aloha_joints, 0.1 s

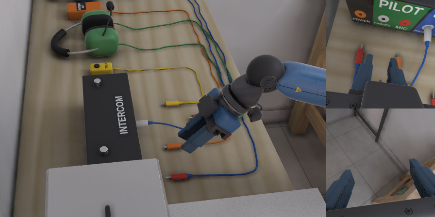R joints -24 -12 118 9 -59 140, 468 -7 127, 61 43 -67, 76 -54 35, 94. L joints 71 1 99 -10 -62 16, 209 703 72, 5 64 -77, 100 -7 0, 28. Torso joints 780. Base. Camera -428 942 772, 71 -20 -67, -23 -97 4
[1.240, 0.023, 1.731, -0.183, -1.082, 0.286, 0.30, -0.423, -0.209, 2.067, 0.162, -1.031, 2.438, 1.00, 0.780, 0.000, 0.000, 0.000]

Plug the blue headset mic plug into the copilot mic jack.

[1.324, -0.050, 1.804, -0.118, -1.069, 0.184, 0.30, -0.423, -0.209, 2.067, 0.162, -1.031, 2.438, 1.00, 0.780, 0.000, 0.000, 0.000]
